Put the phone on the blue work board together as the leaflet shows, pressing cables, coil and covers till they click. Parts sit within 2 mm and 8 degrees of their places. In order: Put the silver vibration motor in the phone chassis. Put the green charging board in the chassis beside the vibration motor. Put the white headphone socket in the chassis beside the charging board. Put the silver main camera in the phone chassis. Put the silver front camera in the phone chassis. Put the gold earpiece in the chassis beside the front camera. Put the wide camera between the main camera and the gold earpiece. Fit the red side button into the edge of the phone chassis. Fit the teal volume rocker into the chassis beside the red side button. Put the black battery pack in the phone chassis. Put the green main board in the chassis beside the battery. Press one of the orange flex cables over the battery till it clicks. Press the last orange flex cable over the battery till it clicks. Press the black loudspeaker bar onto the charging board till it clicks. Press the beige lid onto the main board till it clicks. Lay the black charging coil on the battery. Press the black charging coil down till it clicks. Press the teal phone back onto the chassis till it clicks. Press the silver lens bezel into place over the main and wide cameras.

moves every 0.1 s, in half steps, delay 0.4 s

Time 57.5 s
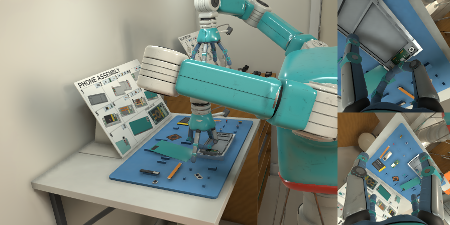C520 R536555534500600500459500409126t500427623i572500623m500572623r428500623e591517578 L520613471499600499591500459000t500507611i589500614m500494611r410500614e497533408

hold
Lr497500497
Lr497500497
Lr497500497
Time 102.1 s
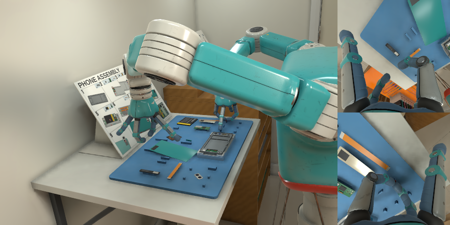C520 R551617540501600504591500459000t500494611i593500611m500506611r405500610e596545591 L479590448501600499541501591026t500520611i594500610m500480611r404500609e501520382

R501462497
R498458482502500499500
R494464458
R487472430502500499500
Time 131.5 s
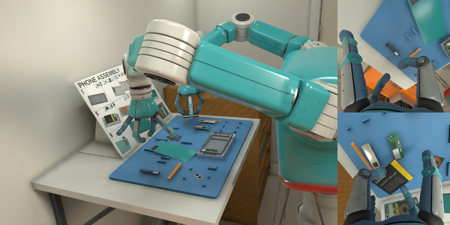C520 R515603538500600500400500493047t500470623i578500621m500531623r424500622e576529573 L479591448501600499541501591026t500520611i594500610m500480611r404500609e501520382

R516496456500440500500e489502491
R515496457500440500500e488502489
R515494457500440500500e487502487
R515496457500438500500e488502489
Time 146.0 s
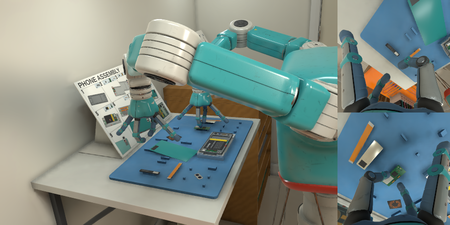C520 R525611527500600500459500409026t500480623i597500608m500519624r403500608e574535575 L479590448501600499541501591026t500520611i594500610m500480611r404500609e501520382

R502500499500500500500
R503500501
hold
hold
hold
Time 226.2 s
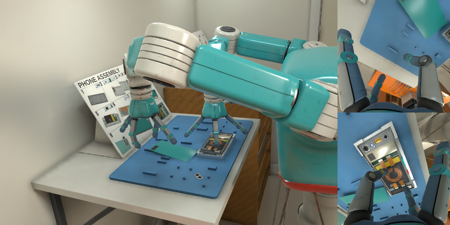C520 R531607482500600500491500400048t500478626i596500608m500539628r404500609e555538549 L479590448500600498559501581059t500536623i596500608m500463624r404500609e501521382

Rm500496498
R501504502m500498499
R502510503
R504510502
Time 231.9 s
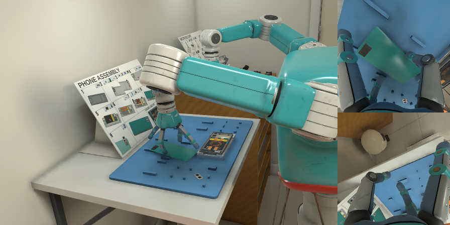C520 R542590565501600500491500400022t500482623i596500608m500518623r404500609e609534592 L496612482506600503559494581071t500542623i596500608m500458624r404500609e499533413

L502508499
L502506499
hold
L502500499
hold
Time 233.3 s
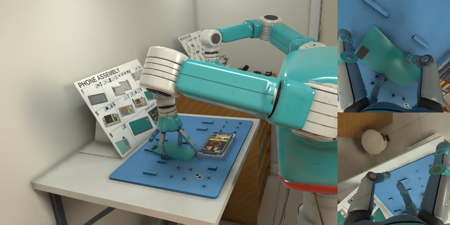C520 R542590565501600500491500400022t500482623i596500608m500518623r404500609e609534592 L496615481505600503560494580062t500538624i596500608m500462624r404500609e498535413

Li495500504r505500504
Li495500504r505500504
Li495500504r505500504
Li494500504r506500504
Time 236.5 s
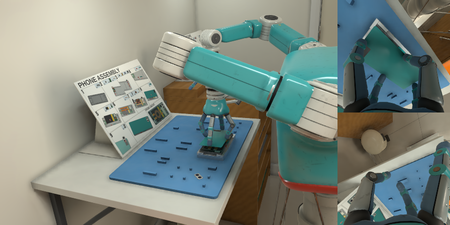C520 R542590565501600500491500400022t500482623i596500608m500518623r404500609e609534592 L533608484496600492591500459057t500535623i575500621m500465623r424500622e506529427

hold
hold
L502500499
L502502499
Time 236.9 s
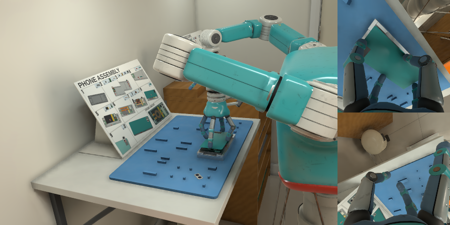C520 R542590565501600500491500400022t500482623i596500608m500518623r404500609e609534592 L533610484496600492591500459057t500535623i575500621m500465623r424500622e506530428

L502502499
hold
L502500499
hold
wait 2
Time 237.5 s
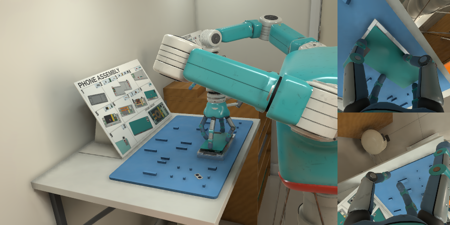C520 R542590565501600500491500400022t500482623i596500608m500518623r404500609e609534592 L533610484496600492591500459057t500535623i576500621m500465623r424500622e506530428

hold
L501500497
hold
hold
L502498499
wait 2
L501498502
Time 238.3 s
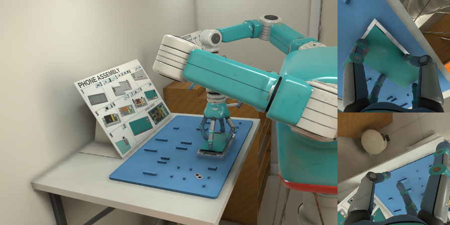C520 R542590565501600500491500400022t500482623i596500608m500518623r404500609e609534592 L533610484497600493591500459057t500535623i576500621m500465623r424500622e506531428

hold
L500498500500502500500
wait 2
L502502499
L502504499t500494499i501500500m500509498r499500499
L502508499t500495499i503500499m500508498r498500499
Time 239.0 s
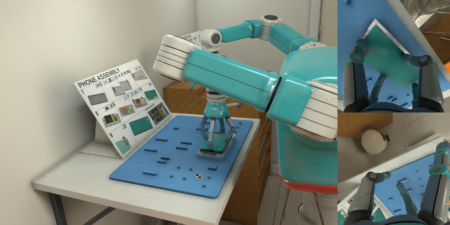C520 R542590565501600500491500400022t500482623i596500608m500518623r404500609e609534592 L533610484497600493591500459057t500535623i576500621m500465623r424500622e506531428

L502512499i504500498r496500498
L502514499i505500498m500507499r495500498
L502520499t500496499i506500497m500506499r495500497
L502522499i506500497r496500497
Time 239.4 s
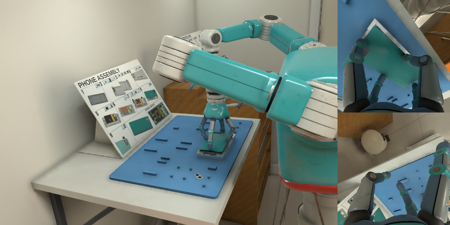C520 R542590565501600500491500400022t500482623i596500608m500518623r404500609e609534592 L533611484497600493591500458057t500535623i576500621m500465623r424500622e505531427

L502526499t500497500i507500497m500505500r496500498
Li507500496r496500498
L503526501i508500496
Lr499500499
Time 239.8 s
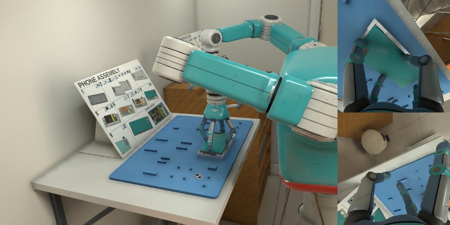C520 R542590565500600500491500400022t500482623i596500608m500518623r404500609e609534592 L533611484497600495591501458057t500535622i578500621m500465622r418500619e505532427

hold
hold
L502518499t500498500i502500498r498500499
L502510499t500501501i505500496m500501501r495500496
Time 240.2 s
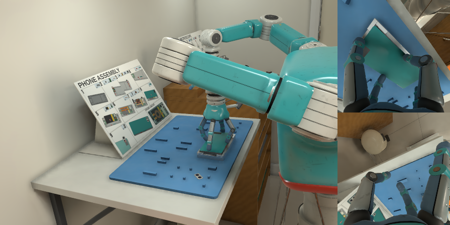C520 R542590565500600500491500400022t500482623i596500608m500518623r404500609e609534592 L533612484497600495591500458056t500535622i582500619m500465622r415500617e505532427

L502504499t500504501i508500494m500496501r491500493
L503500498t500505501i510500493m500495501r491500493
L503496498t500506501m500494501
L502494499t500507501m500493501
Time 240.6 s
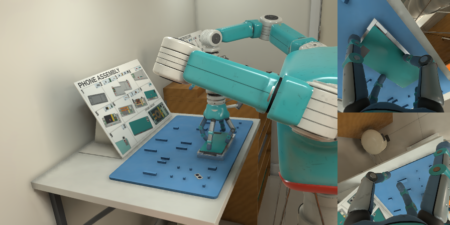C520 R542590565501600500491500400022t500482623i596500608m500518623r404500609e609534592 L533612484497600493591500458056t500535622i587500616m500465622r413500616e505532428

L500490500t500506500m500493501
L500486500t500501500i502500498m500493501
L500484500t500499500
L502486499m500499500
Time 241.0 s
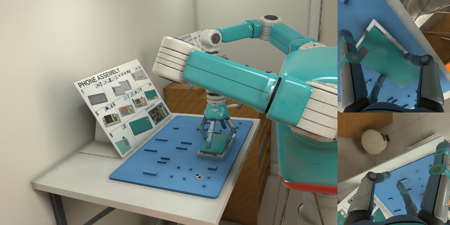C520 R542590565501600500491500400022t500482623i596500608m500518623r404500609e609534592 L533611484497600493591500458062t500539623i595500610m500463622r404500609e505532428

L502490499m500502500
hold
hold
hold
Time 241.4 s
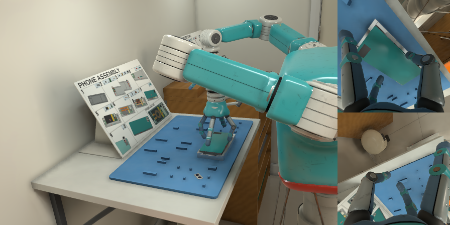C520 R542590565501600500491500400022t500482623i596500608m500518623r404500609e609534592 L533609484497600493591500458071t500541623i595500610m500457623r404500608e506531427

L502488499500496500500t500496500i501500499m500504500
L499478496500490500500t500488500m500512500
L497478492498478501500t500488500m500512500
L496482486498462501500t500488500m500513500
L492486481499448503500t500494500i502500498m500507500e501478483
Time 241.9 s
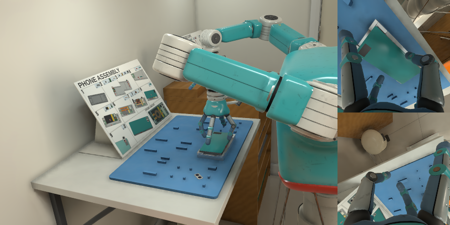C520 R542590565501600500491500400022t500482623i596500608m500518623r404500609e609534592 L533608484497600493591500459068t500541623i595500610m500459623r404500608e506530427

L490488478499438503500t500490497i501500499m500514496r501500501e501474480
L492490477499434503500t500497500i502500498m500504500r500500499e500478478
L492490477501432502500t500493497i502500498m500511496r501500500e499480477
L491494475501432502500t500484492i499500500m500522488r503500502
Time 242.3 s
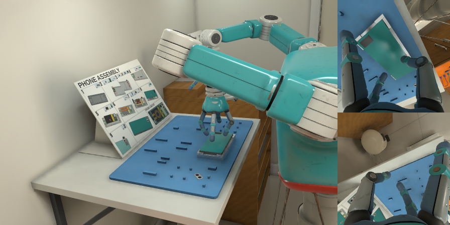C520 R542590565501600500491500400022t500482623i596500608m500518623r404500609e609534592 L532604482498600491598501479043t500527623i594500610m500471624r404500608e506527425

L491494475502432503500t500498500i502500498m500504499r499500499
L489496476501432504500t500493497i501500499m500511495r499500499
L490496478499432503500t500510505i505500496m500487507r495500496
L492498477501434502500e503478476
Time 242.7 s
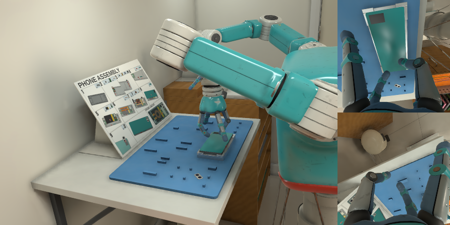C520 R542590565501600500491500400022t500482623i596500608m500518623r404500609e609534592 L530603477500600491596503528026t500520622i594500611m500481621r406500611e506522420

L491498475502432503500i503500497r497500497
L491498475502432503500i503500497r497500498
L492500477504432502500
L492500477505436504500r497500497
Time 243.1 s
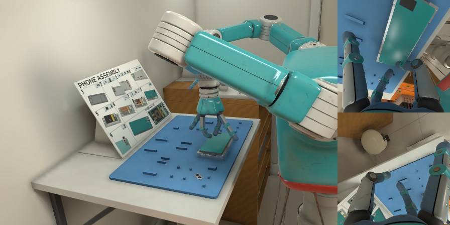C520 R542590565501600500491500400022t500482623i596500608m500518623r404500609e609533592 L528602472502600492570504571015t500516620i593500612m500488619r407500612e506518415

L490500478503438505500r499500499e511478481
L492502481502446503500r499500499e511480488
L496504486501458502500
L498502489501472502500
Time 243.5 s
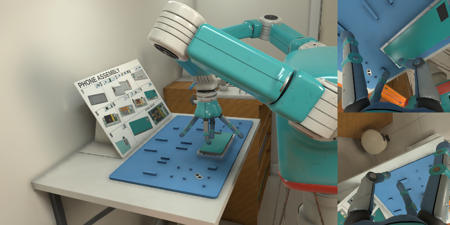C520 R542590565501600500491500400022t500482623i596500608m500518623r404500609e609533592 L526603467502600496527503596029t500522623i594500611m500479623r405500609e507514410

L500502493501482502500
L499502496501488502500
L499502496500492500500
L501500497
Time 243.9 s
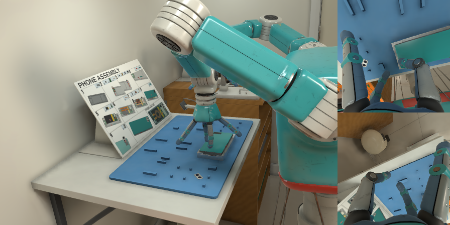C520 R542590565501600500491500400022t500482623i596500608m500518623r404500609e609534592 L524604464501600498490502599029t500522623i594500611m500479623r404500608e508510406

L502500499
hold
hold
hold
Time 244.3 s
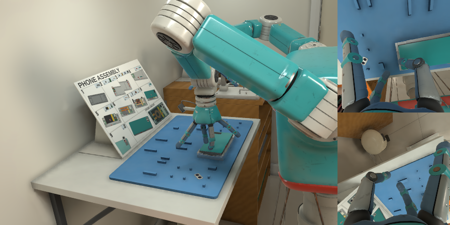C520 R542590565501600500491500400022t500482623i596500608m500518623r404500609e609534592 L524604463500600499482501598029t500522623i594500611m500479623r404500608e509509406

L497490488500496500500
L490484473500492500500
L477486451501486502500
L468494430501482502500
L464506421500478500500e497500420
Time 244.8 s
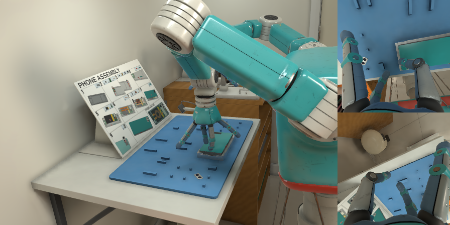C520 R542590565501600500491500400022t500482623i596500608m500518623r404500609e609534592 L524605462501600499482501598029t500522623i594500611m500479623r404500608e509510406

L464520423500478500500e497506430
L475532447500486500500
L488538472500494500500
L498534489
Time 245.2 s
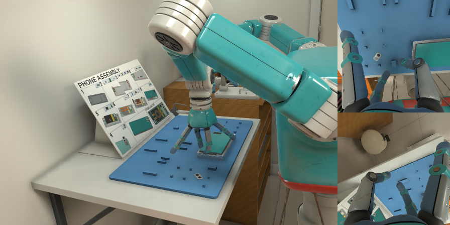C520 R542590565501600500491500400022t500482623i596500608m500518623r404500609e609534592 L517603448500600499468501595029t500522623i594500611m500479623r404500608e508508390

L501524497498498501500
L502516499
L500510500500500500500
L500504500
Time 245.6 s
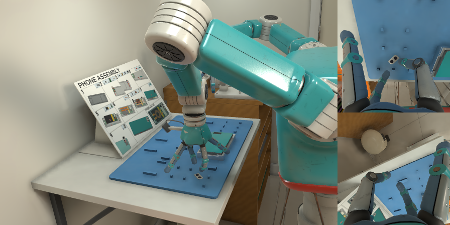C520 R542590565501600500491500400022t500482623i596500608m500518623r404500609e609534592 L514610441501600500462501592029t500522623i594500611m500479623r404500608e507511385

hold
L503500501
hold
L502498499
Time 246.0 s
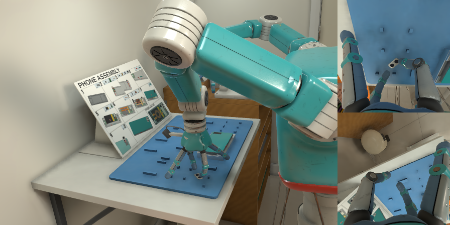C520 R542590565501600500491500400022t500482623i596500608m500518623r404500609e609534592 L514614441501600499462501592029t500522623i594500611m500479623r404500608e505513387

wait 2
L500500500
L500506500
L502508499
L502508499
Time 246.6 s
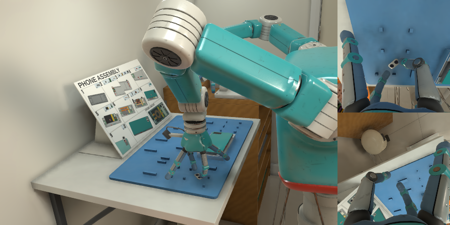C520 R542590565501600500491500400022t500482623i596500608m500518623r404500609e609534592 L514614441501600499462501592029t500522623i594500611m500479623r404500608e505513387

L503504501
L503502501
L502500499
hold
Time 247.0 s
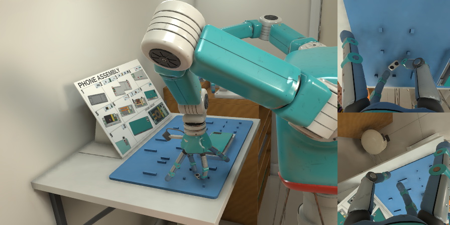C520 R542590565501600500491500400022t500482623i596500608m500518623r404500609e609534592 L514616441501600499461501592029t500522623i594500611m500479623r404500608e504514388

Lm500499501
Lt500499501
Lt500497501m500503501
Lt500496500m500504500
Lt500494500m500505500
Lt500493499m500506499
Lt500494500m500506500
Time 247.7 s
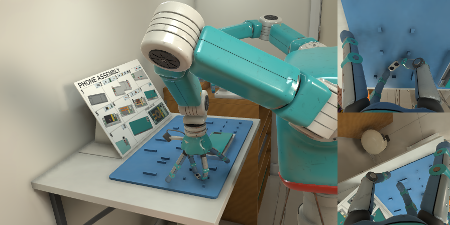C520 R542590565501600500491500400022t500482623i596500608m500518623r404500609e609534592 L514617441501600499462501592029t500522623i594500611m500479623r404500608e504515388

Lt500494500i502500498m500506500
Lt500495500m500506500
Lt500494500m500507499
Lt500499500m500508499
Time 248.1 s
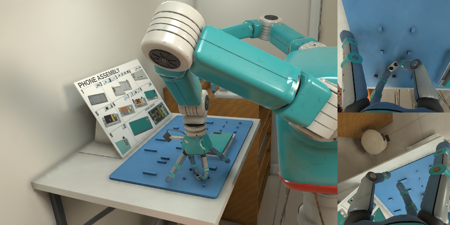C520 R542590565501600500491500400022t500482623i596500608m500518623r404500609e609534592 L514617440501600499462501592022t500516623i594500611m500481624r404500608e504514388

Lt500500499m500509498
Lm500510498
Lm500510498
Lm500510498
Lm500510498
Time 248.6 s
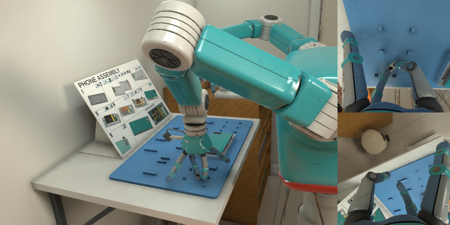C520 R542590565500600500491500400022t500482623i596500608m500518623r404500609e609534592 L514616440501600499462501592017t500512624i593500611m500482625r404500608e504514388

Lm500511497
Lm500512497
hold
Lm500512497
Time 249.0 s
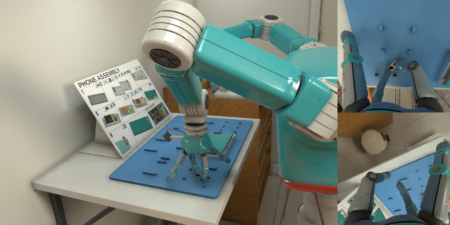C520 R542590565500600500491500400022t500482623i596500608m500518623r404500609e609534592 L514616440501600498462502592017t500514624i593500611m500483626r404500608e504514388

Lm500513496
Lt500495498m500513494r501500501
Lt500491496i499500500m500519490r505500504
Li496500503
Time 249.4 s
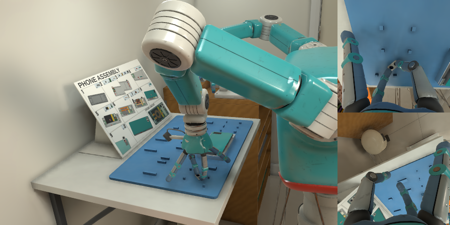C520 R542590565500600500491500400022t500482623i596500608m500518623r404500609e609534592 L514616440501600498462502592016t500514624i593500611m500484627r404500608e504514388

Li495500504r505500504
Li496500503r505500504
Li498500502r505500504
Lr506500504
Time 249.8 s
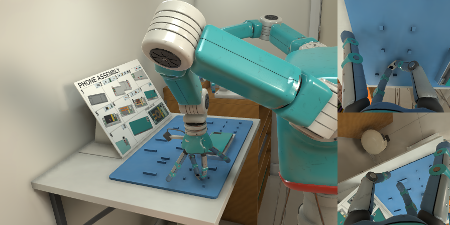C520 R542590565500600500491500400022t500482623i596500608m500518623r404500609e609534592 L514616440501600498462502592015t500514624i593500612m500485626r404500609e504514388

Li499500501r506500504
hold
Lt500493497i502500498m500514493r499500500
Lt500496498i504500497m500508495r493500495
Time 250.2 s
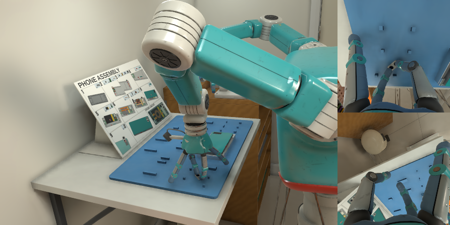C520 R542590565500600500491500400022t500482623i596500608m500518623r404500609e609534592 L514616440501600498462502592015t500514624i586500617m500485626r411500614e504514388

Lt500498499i510500492m500503497r490500492
Lr491500492
Li509500493
Lm500505497r496500497
Lt500503499i506500495m500501497r499500499
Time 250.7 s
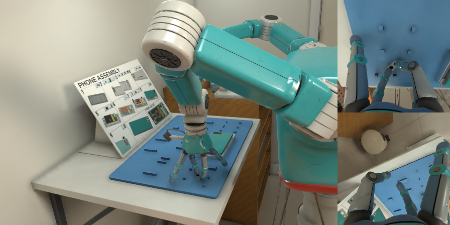C520 R542590565500600500491500400022t500482623i596500608m500518623r404500609e609534592 L514616440501600498462502592015t500514624i585500617m500485625r412500615e504514388

L499498503t500510499i503500497m500496497r499500500
L500494500t500511499m500495497
L500488500t500508500m500494500
L502484499t500502500i502500498
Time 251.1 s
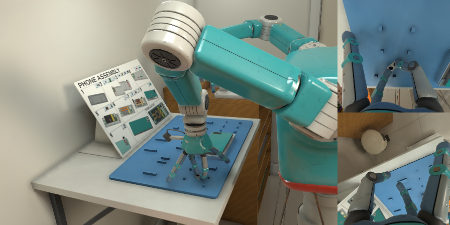C520 R542590565500600500491500400022t500482623i596500608m500518623r404500609e609534592 L514616440501600499462501592016t500513623i593500611m500484624r404500609e504514388

L502486499t500499501i502500498m500498502
L502492499
hold
hold
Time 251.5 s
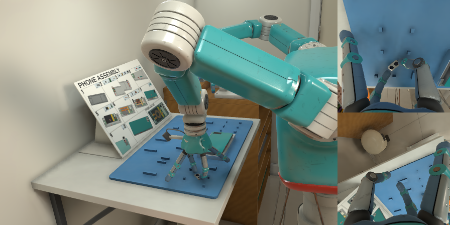C520 R542590565501600500491500400022t500482623i596500608m500518623r404500609e609534592 L514615441501600499462501592030t500523622i594500611m500479622r403500608e505514387

Li502500498
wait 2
Li502500498
L502500499
Li502500498
Li502500498
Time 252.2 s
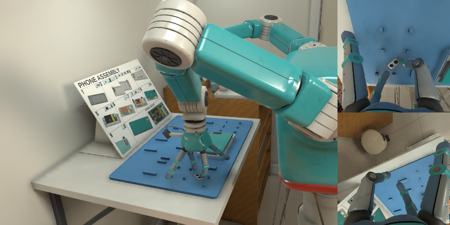C520 R542590565501600500491500400022t500482623i596500608m500518623r404500609e609534592 L514614441501600499462501592030t500522623i592500612m500478623r403500608e505513387

Li502500498
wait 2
L500502500
L502506499500502500500i504500497
L502508499
L502506499
L502504499i503500497
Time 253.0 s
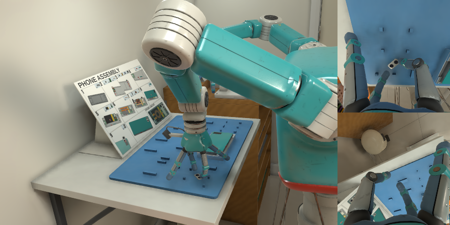C520 R542590565501600500491500400022t500482623i596500608m500518623r404500609e609534592 L514614441501600499462501592030t500522623i590500614m500478623r403500608e505513387

L502502499i503500497
Li503500497e503496508
Li502500498
hold
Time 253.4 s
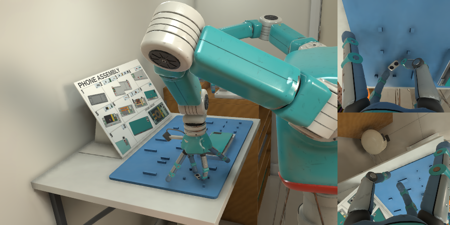C520 R542590565501600500491500400022t500482623i596500608m500518623r404500609e609534592 L514616440501600499462501593030t500522623i593500612m500478623r403500608e504515388

Lm500501500
Lt500496500i504500496m500504500
Lt500495500m500505500
hold
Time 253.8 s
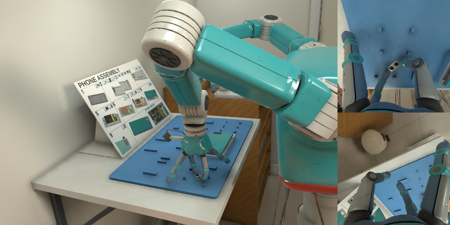C520 R542590565501600500491500400022t500482623i596500608m500518623r404500609e609534592 L514617440501600499462501593030t500522623i593500612m500478623r403500608e504514388

Lt500494500m500506500
Lt500495500m500506500
Lt500495500m500507500
Lt500494500m500508499
L499502503t500495500m500509499
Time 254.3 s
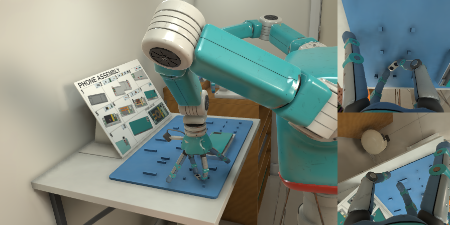C520 R542590565501600500491500400022t500482623i596500608m500518623r404500609e609534592 L514617440501600499462501593025t500518623i592500612m500479624r403500608e505514388

Lt500499499m500509498
Lm500510498
Lm500511498
hold
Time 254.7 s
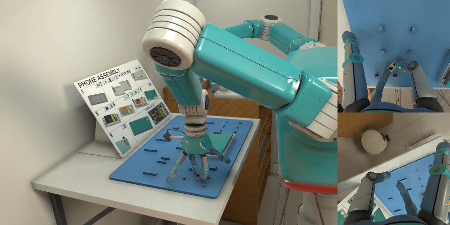C520 R542590565500600500491500400022t500482623i596500608m500518623r404500609e609534592 L514616440501600499463502593017t500512624i592500612m500481625r403500608e505514388

Lm500512497
Lt500500501m500512497
Lm500513497
hold
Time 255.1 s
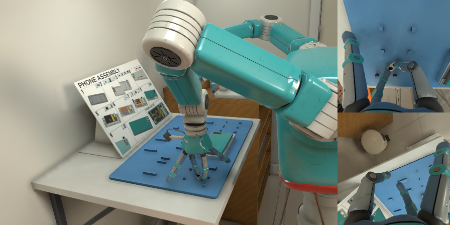C520 R542590565500600500491500400022t500482623i596500608m500518623r404500609e609534592 L514616440501600498462502593017t500512623i592500612m500481626r403500608e505514388

Lt500500499m500514496
Lm500514496
Lt500494498m500514494r501500501
Lt500491496i501500499m500519490r503500503
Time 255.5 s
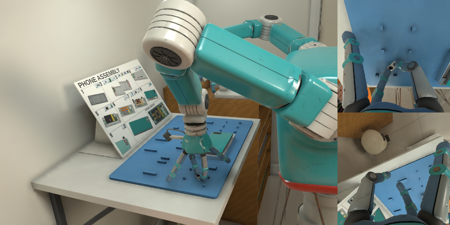C520 R542590565500600500491500400022t500482623i596500608m500518623r404500609e609534592 L514616440501600498462502593017t500513624i592500612m500482627r403500608e505514388

Lt500490496i498500502m500520490r505500505
Li496500503r506500505
Li495500503r506500505
Li496500503r505500504
